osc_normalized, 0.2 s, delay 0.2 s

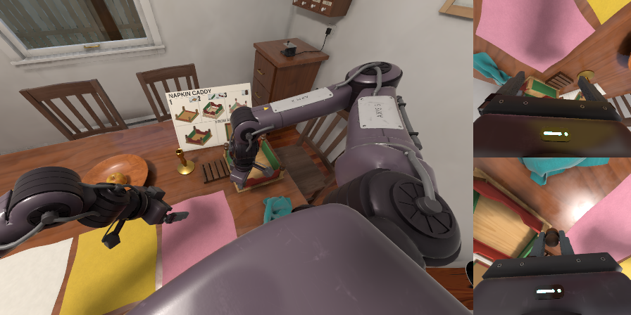R 358 -225 122, 0 0 -100, -51 86 0, 27. L 389 29 184, 17 -39 -91, 92 39 0, 110. Base. Head -33 52. Camera 118 -42 670, 51 -33 -79, -54 -84 0

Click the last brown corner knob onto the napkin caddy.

[0.015, -0.004, -0.049, -0.003, -0.002, -0.012, 1.00, 0.000, 0.000, 0.000, 0.000, 0.000, 0.000, -1.00, 0.000, 0.000, 0.000, 0.000, 0.000]
